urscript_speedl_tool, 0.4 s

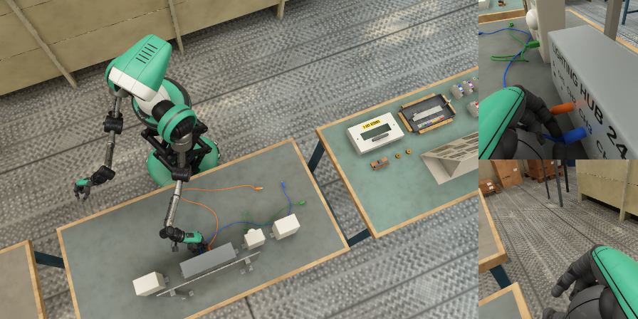R -813 1781 498, -31 71 -64, -91 -3 41, 6, tips 15 32 125, 16 62 125, 6 44 74, -10 40 66, -21 39 59. L -212 1917 257, 27 84 -48, -92 8 -37, 0, tips 17 -35 107, 19 -54 109, 6 -43 67, -10 -40 59, -21 -40 54. Base. Camera 1948, -1 93 37, 100 1 0

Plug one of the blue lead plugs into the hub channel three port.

speedl(in_tool([0.000, 0.000, 0.000, 0.00, 0.00, 0.00]), a=5) # right
rq_move(240) # right
set_thumb([0.000, 0.000, 0.000]) # right
set_index([0.000, 0.000, 0.000]) # right
set_middle([0.000, 0.000, 0.000]) # right
set_ring([0.000, 0.000, 0.000]) # right
set_little([0.000, 0.000, 0.000]) # right
speedl(in_tool([0.012, -0.003, 0.005, 0.00, 0.00, 0.00]), a=5) # left
rq_move(254) # left
set_thumb([0.000, 0.000, 0.000]) # left
set_index([0.000, 0.000, 0.000]) # left
set_middle([0.000, -0.003, -0.007]) # left
set_ring([-0.001, -0.001, -0.004]) # left
set_little([0.000, -0.003, -0.007]) # left
set_base([0.000, 0.000, 0.000])
